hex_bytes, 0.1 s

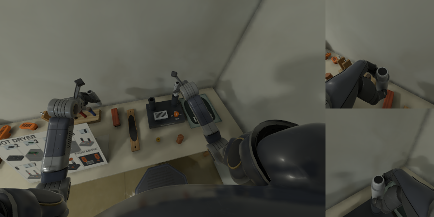R 93 525 502, -42 84 34, 63 0 78, 28, tips 15 25 124, 23 68 125, 5 67 125, -10 43 56, -22 42 51. L -387 483 388, 28 82 50, 87 1 -49, 28, tips 16 -24 124, 23 -68 125, 6 -67 125, -10 -43 56, -22 -42 51. Base. Camera 744, 0 83 56, 100 0 0

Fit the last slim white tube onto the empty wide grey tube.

7FF80380D800800800DC1800800800800800800800800800800800800800800800800800800800800800DBA800800800800800800800800800800800800800800800800800800
